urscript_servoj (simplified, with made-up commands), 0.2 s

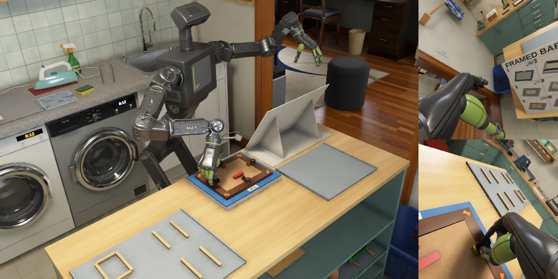R joints 55 70 -69 117 43 -105 121, 403 -419 62, -1 0 -100, 20 -98 0, 10, tips 15 30 124, 16 64 125, 7 45 63, -10 42 56, -22 42 51. L joints 75 56 -35 101 66 -102 29, 509 338 330, 0 0 -100, -100 0 0, 96, tips 15 12 123, 21 -106 124, 4 -106 125, -13 -107 122, -28 -104 102. Torso joints 462. Base. Camera 1163 -1569 1061, -48 72 -50, 85 52 -6
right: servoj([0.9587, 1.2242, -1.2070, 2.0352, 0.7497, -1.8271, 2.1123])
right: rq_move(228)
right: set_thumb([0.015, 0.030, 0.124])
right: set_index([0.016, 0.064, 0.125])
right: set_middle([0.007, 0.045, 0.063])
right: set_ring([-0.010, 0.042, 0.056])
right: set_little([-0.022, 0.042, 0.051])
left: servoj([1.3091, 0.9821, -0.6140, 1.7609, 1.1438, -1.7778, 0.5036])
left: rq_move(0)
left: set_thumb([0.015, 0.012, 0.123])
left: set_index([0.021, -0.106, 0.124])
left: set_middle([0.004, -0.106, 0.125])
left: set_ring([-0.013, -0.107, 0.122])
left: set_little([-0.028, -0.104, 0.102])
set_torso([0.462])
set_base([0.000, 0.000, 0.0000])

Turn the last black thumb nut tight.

right: servoj([0.9588, 1.2251, -1.2059, 2.0380, 0.7533, -1.8292, 2.1142])
right: rq_move(255)
right: set_thumb([0.017, 0.041, 0.121])
right: set_index([0.017, 0.052, 0.122])
right: set_ring([-0.010, 0.044, 0.056])
right: set_little([-0.021, 0.041, 0.051])
left: servoj([1.3080, 0.9838, -0.6129, 1.7620, 1.1448, -1.7775, 0.5036])
set_base([0.000, 0.000, -0.0001])
